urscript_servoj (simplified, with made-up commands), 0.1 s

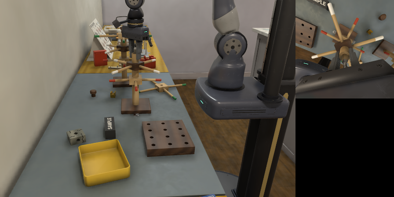R joints 10 21 99 0 60 125, 435 -69 1043, 1 -1 -100, 70 -71 1, 28. Torso joints 550. Base. Camera 462 1009 1323, -7 -91 -40, -100 7 1
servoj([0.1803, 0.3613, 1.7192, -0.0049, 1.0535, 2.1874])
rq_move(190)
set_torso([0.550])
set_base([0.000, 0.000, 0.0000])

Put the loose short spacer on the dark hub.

servoj([0.1795, 0.3618, 1.7186, -0.0052, 1.0536, 2.1883])
rq_move(144)
set_base([0.000, 0.000, -0.0001])
